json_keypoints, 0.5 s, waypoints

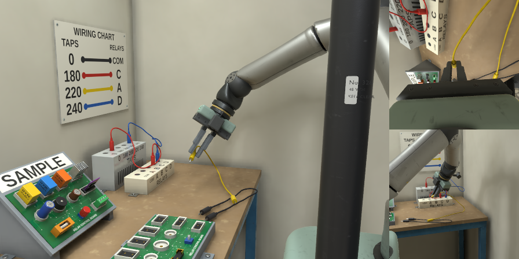R 362 482 113, -33 46 -82, 27 -79 -56, 11. Base. Camera -525 201 343, 94 30 -18, 30 -95 0
{"arm": {"points": [402.2, 426.6, 211.7, 357.8, 494.4, 121.9, 366.3, 470.0, 104.6]}, "base": [0.0, 0.0, 0.000]}

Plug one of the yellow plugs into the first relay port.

{"arm": {"points": [376.4, 486.4, 231.9, 353.7, 563.6, 142.3, 369.6, 555.4, 133.4]}, "base": [0.1, 0.0, 0.000]}
